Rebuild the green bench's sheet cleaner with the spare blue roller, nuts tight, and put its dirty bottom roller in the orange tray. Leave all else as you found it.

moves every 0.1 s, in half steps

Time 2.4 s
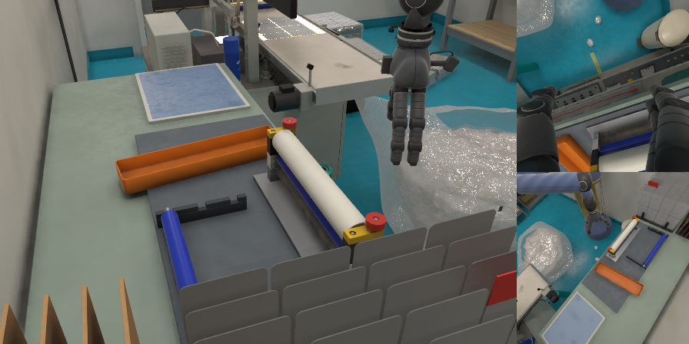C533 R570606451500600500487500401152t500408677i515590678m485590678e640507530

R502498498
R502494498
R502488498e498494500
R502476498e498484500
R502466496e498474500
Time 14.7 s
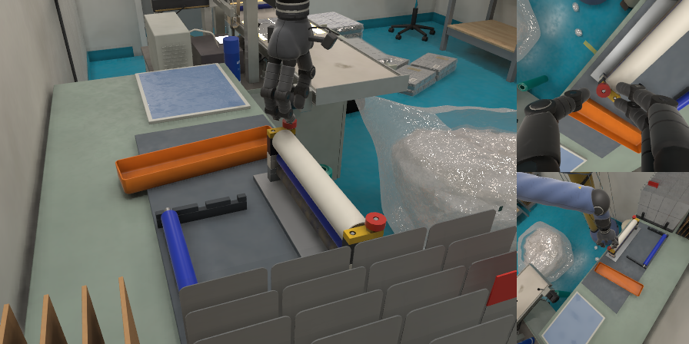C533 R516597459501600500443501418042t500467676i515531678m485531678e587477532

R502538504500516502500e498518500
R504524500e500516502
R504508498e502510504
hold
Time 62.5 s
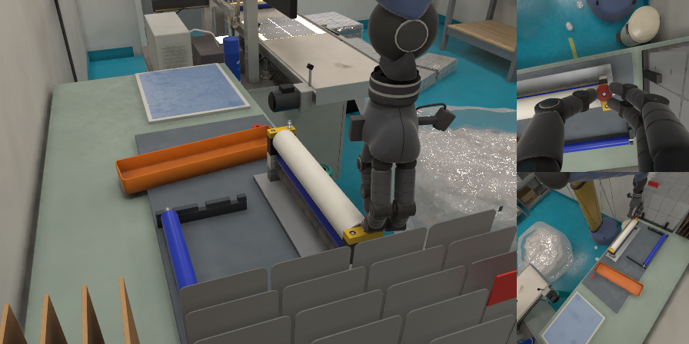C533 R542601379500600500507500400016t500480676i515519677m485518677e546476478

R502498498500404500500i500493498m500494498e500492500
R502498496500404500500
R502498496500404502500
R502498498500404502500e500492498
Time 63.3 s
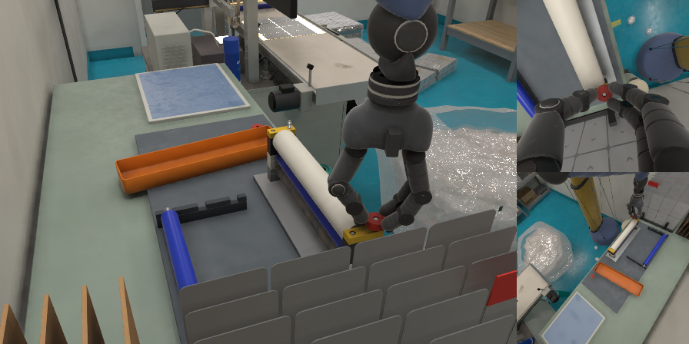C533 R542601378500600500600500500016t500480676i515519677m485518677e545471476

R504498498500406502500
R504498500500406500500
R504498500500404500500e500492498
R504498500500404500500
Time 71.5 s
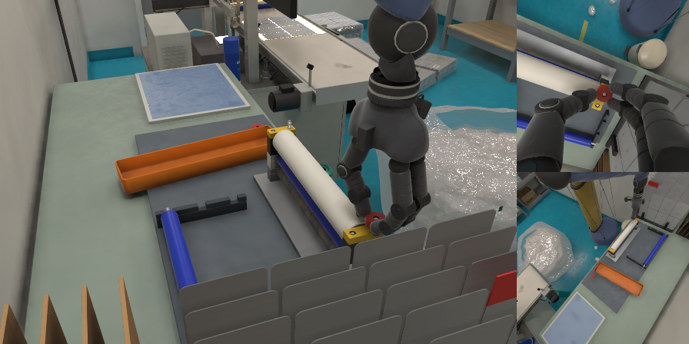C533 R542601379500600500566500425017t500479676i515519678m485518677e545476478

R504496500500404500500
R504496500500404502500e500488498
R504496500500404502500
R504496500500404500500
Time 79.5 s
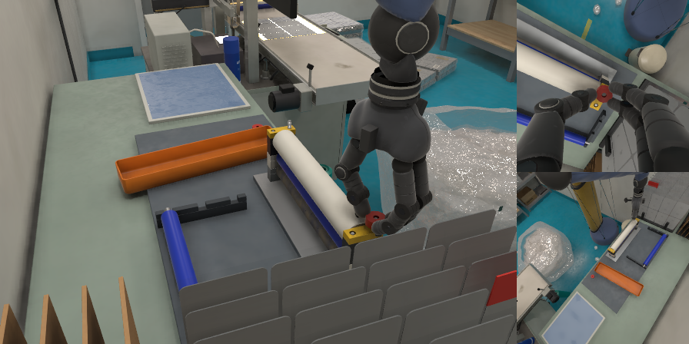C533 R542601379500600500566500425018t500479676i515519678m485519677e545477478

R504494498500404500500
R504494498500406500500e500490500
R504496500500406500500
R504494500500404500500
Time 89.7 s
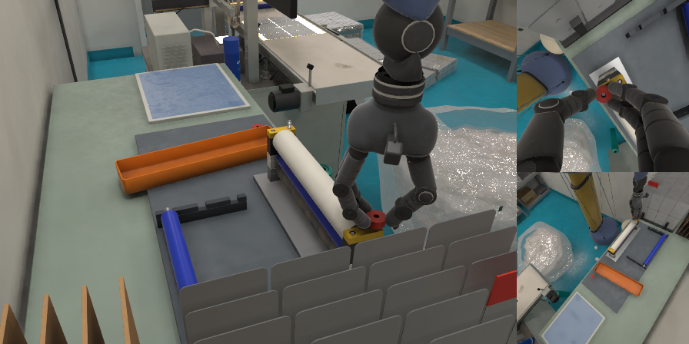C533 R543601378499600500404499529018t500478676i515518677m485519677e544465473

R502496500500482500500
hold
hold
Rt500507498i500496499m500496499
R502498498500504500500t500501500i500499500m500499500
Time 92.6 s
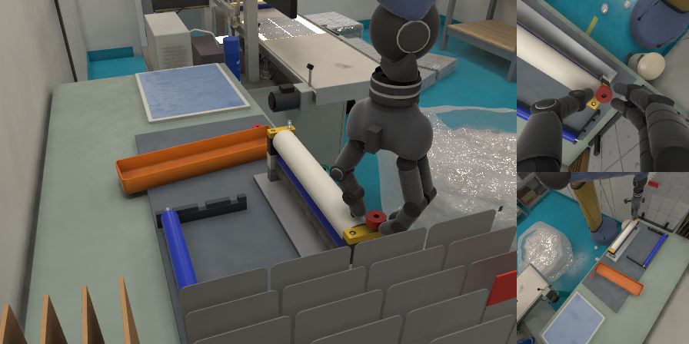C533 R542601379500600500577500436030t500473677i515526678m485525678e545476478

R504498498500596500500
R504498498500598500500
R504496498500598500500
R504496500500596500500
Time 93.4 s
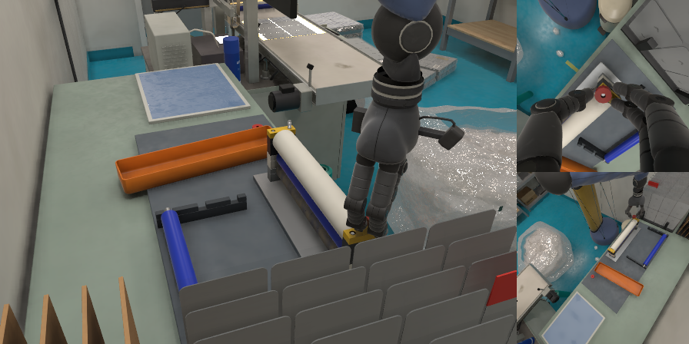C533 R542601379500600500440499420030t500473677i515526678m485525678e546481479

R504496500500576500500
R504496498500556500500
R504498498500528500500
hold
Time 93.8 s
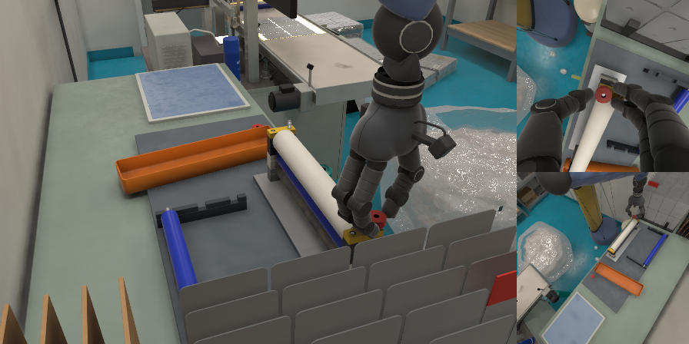C533 R542601379500600500417500444030t500473677i515526678m485525678e546481480

hold
R502496500500496500500t500504499i500497500m500498500
R502496500500494500500t500506499i500490500m500491500
R502498498500494500500t500505500i500496501m500496501
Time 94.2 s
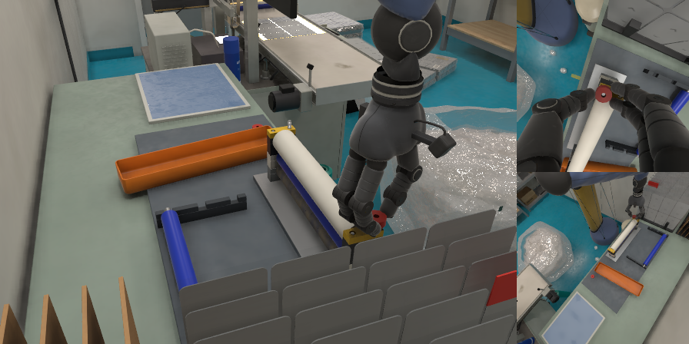C533 R542601379500600500419500442022t500476676i515521678m485521678e546481480

R504498498500494500500t500499500i500495500m500496500
R502496498500488500500t500502500i500499500m500499500
R502498498500480500500t500506498i500495498m500496498
R502498500500462500500t500509497i500494498m500494498e500496502
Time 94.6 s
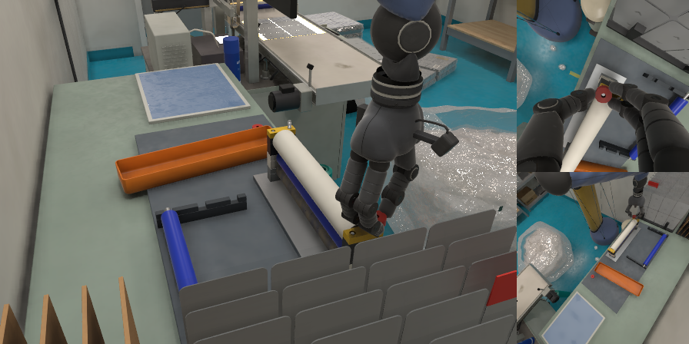C533 R542601379500600500424500435021t500476677i515519678m485520678e546481480

R502496500500442500500t500509497
R502496500500424500500t500509497i500494498m500494498
R502496498500410500500t500510497i500493498m500493498e500490500
R502496498500404502500t500511496i500492497
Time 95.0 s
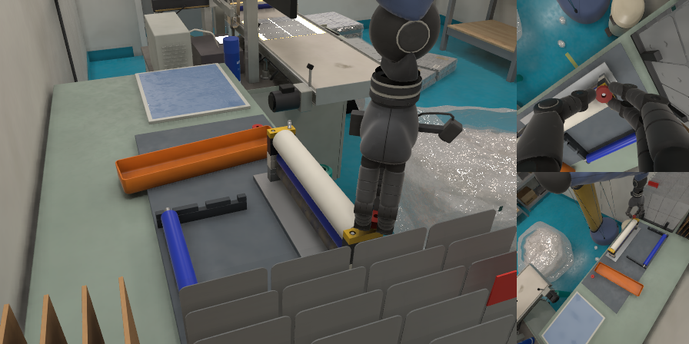C533 R542601379500600500467500406019t500477676i515519678m485519678e546480479

R502496498500404502500t500512496m500492497
R502496500502406500500e498492496
R502496498502406500500
R502496498500404500500
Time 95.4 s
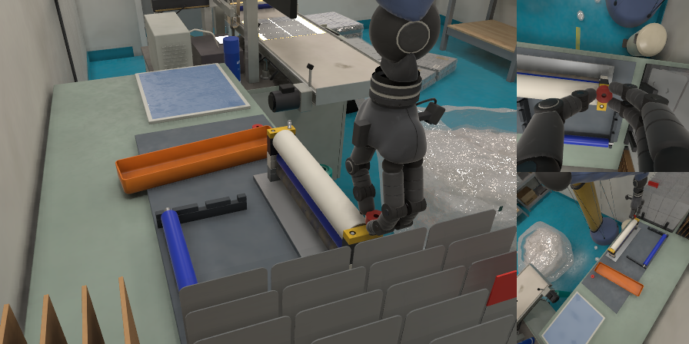C533 R542601379500600500544500410018t500478676i515519678m485519677e545477478

R502496498500404500500e502494504
R502496498500404500500
R502496498500404500500e500490498
R502496498500404500500
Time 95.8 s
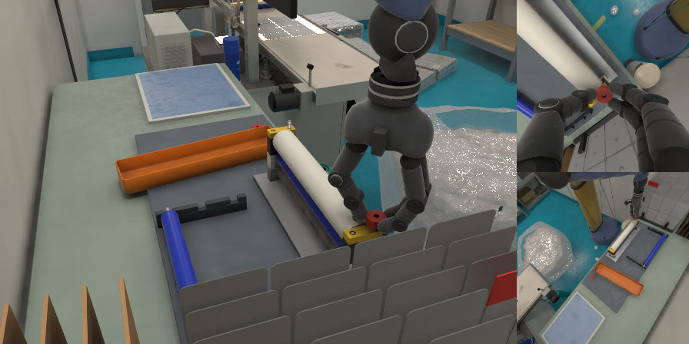C533 R542601379500600500592500461018t500478676i515519678m485519677e545476478

R504496498500404502500
R504496498500404502500e500490498
R504496498502406500500
R504496498502404500500
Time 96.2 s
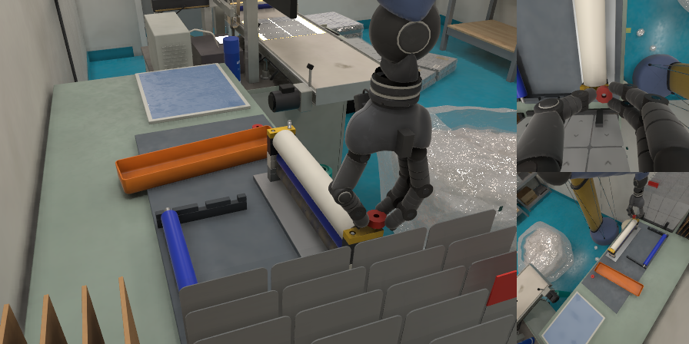C533 R542601378500600500595500530018t500478676i515519678m485519677e545473476

R504496498500402500500e502494504
R504496500500402500500
R504496500500400500500e500486498
R504496500500400500500
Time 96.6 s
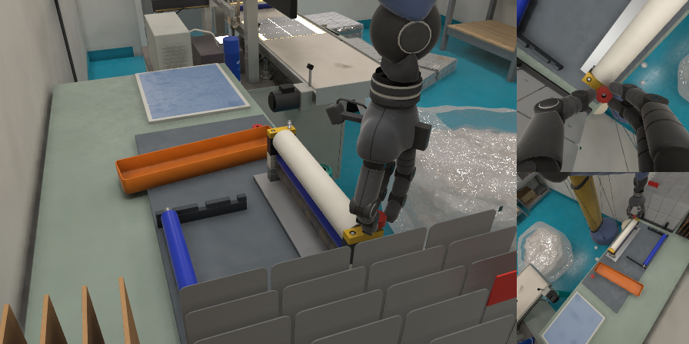C533 R542601378500600500551500586018t500478676i515519678m485519677e545471475

R504496500500400500500
R504496500500400500500e500490498
R504496500500400500500
R504496500500402500500
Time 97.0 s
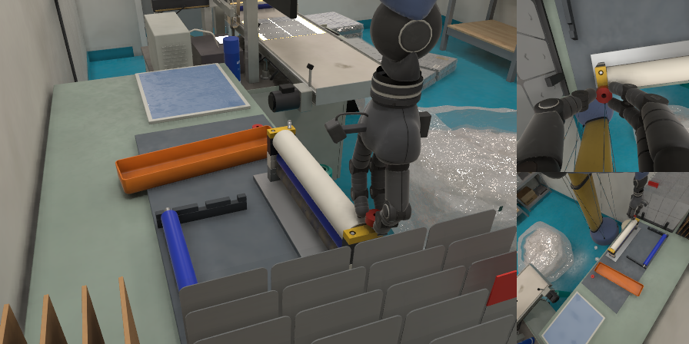C533 R542600378500600500480500598018t500478676i515519677m485519677e544468475

R504498500500404500500e500492496
R502496500500404502500
R502496500500404502500
R504496502502404500500e500490500
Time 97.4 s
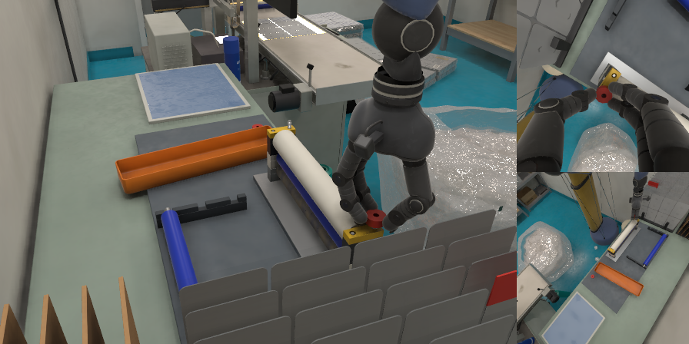C533 R542601378500600500420500561018t500478676i515518677m485519677e545466474

R502496500502414500500
R502496500500430500500
R502494500500454500500
R502490500
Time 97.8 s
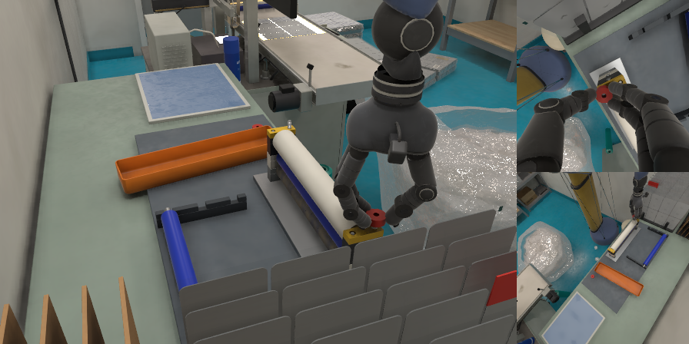C533 R542600378500600500402500521018t500478676i515519677m485519677e544465474

hold
hold
hold
R500474502500504500500e505486507
R493456509500510500500
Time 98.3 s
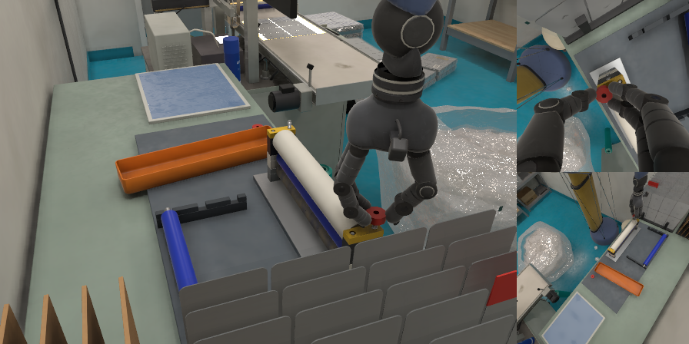C533 R542599378500600500402500521018t500478676i515519677m485519677e545463474

R473462529500534500500
R452484551500560500500
R435506566500578500500e526520559
R426522573500586500500e525524553
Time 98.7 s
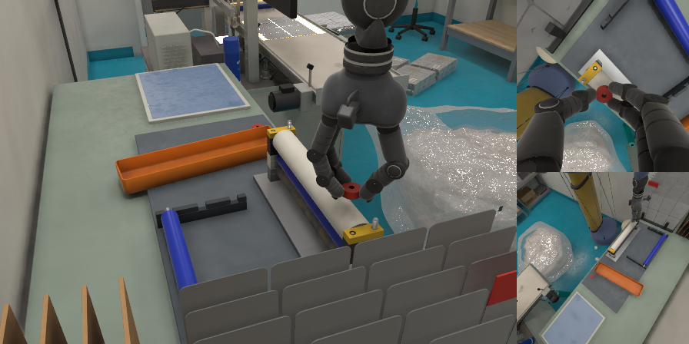C533 R535594386500600500414500550018t500478676i515519678m485519677e550463484

R426532571500588500500e521530546
R428536571502588502500e518532538
R428536571502586502500e517532534
R428538571500586502500e515534530
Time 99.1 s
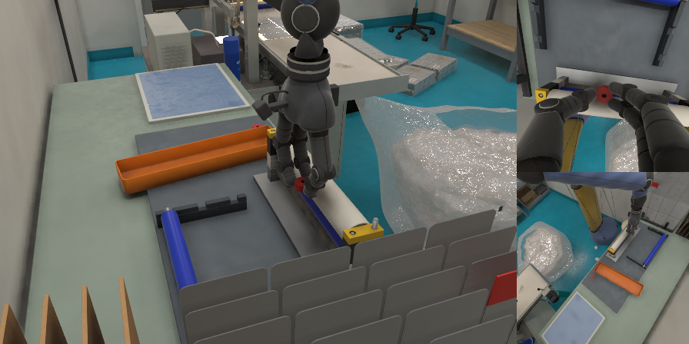C533 R516603404501600500469500595018t500478676i515519678m485519677e553469493

R428536571500588502500e513528526
R428538575502588502500
R428536571502586502500
R428536571500586502500
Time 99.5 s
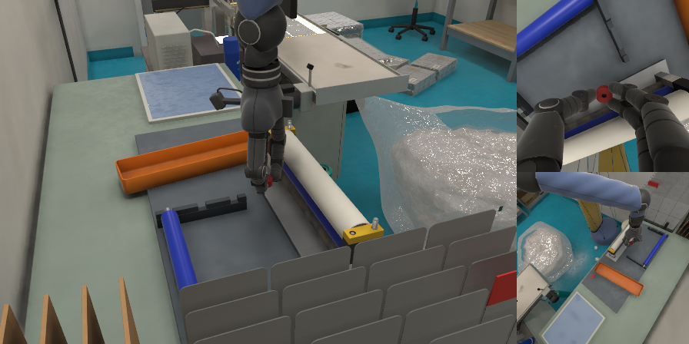C533 R500611420501600500533500594018t500478676i515519678m485519677e556475497

R428540571500586502500
R430542571502584502500t500511495i500493498e494532495
R433550565502582502500e490534485
R437556560502574504500e486540480
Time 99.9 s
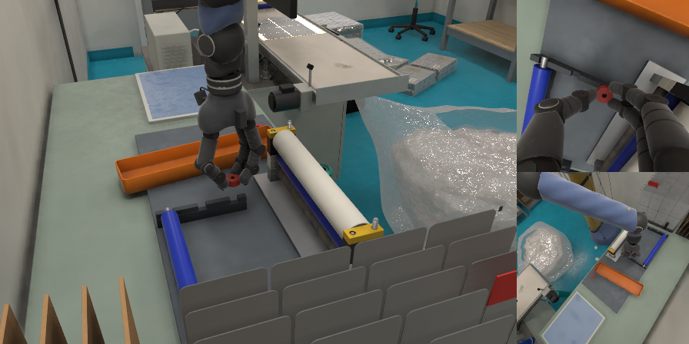C533 R485621435501600500582499557018t500479676i515519678m485519677e555481497

R455560544500554504500e488540481
R475554526500532502500
R493540509500514502500
R500522498
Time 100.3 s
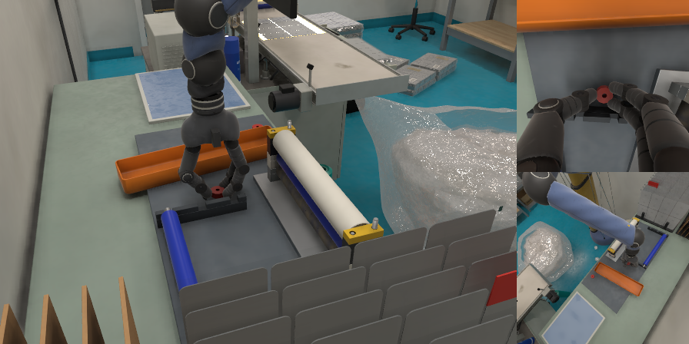C533 R477633442501600499595499532018t500479675i515519678m485519677e554488494

R502508498
hold
hold
hold
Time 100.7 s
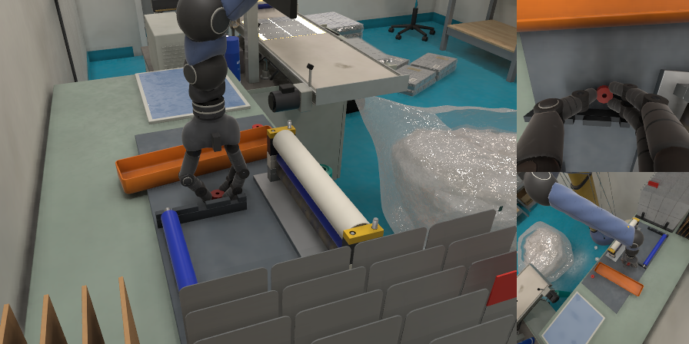C533 R477635442500600499595500532018t500479675i515519678m485519677e554489494

R504498498t500505498i500496499m500496499
Rt500499500i500499500m500499500
Rt500499500i500502500m500502500
Rt500498500i500503500m500503500
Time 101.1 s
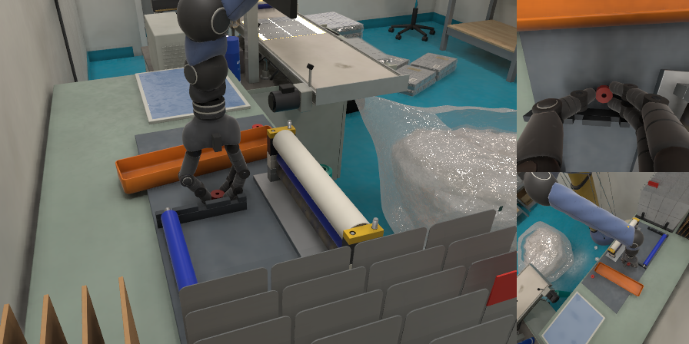C533 R477635442500600499595500532020t500477676i515520678m485520677e554489494

Rt500497500i500504500m500504500
Rt500492500i500510500m500509500
Rt500483500i500517500m500517500
R502492500t500482501i500520500m500519501
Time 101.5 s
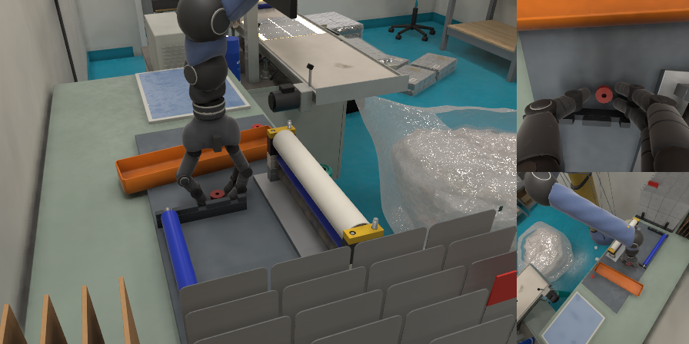C533 R477635442500600499595500532047t500464676i515533678m485533678e554489494

R502474500i500518500
R504450496i500509499m500508500
R514426485i500502500
R525412472500502500500t500499500
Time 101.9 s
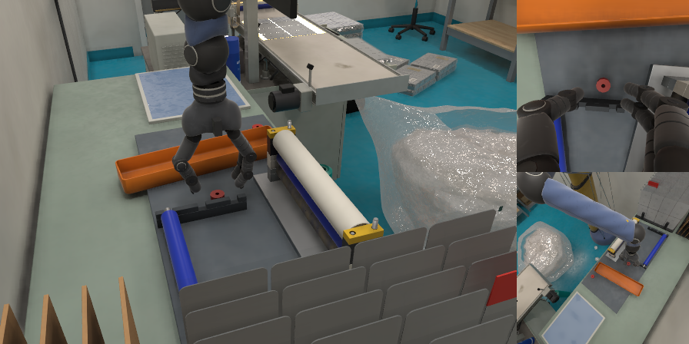C533 R478626440500600499595501532066t500456677i515545678m485544678e555485497

R541414456
R554426441502504498500e500474504
R563440432502506498500e496476498
R566448427500506498500
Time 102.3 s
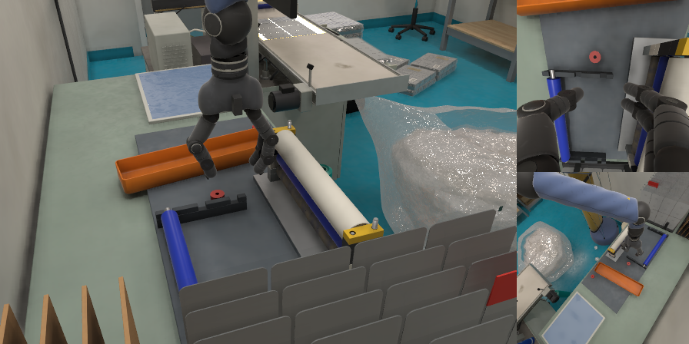C533 R490609427499600500596501528067t500455677i515544678m485544678e558479500

R568456425500506498500
R572462425500506498500
R572466423500506498500
R574470423500506498500e484488476
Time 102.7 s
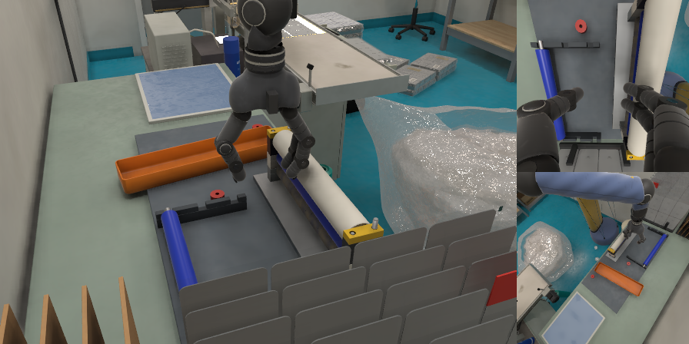C533 R504602412499600500597501524067t500455677i515544678m485544678e557477499

R575472421500506498500
R573472421500506498500
R572474423500506498500
R575476421500506498500e476492459
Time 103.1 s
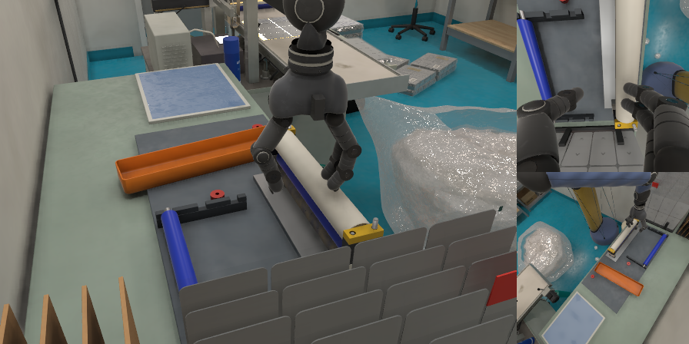C533 R519597395499600500598501519067t500455677i515544678m485544678e552475492

R574480423500506498500e475492453
R573486421500506498500e473496451
R570504425500506498500e472506445
R561520434e474514445
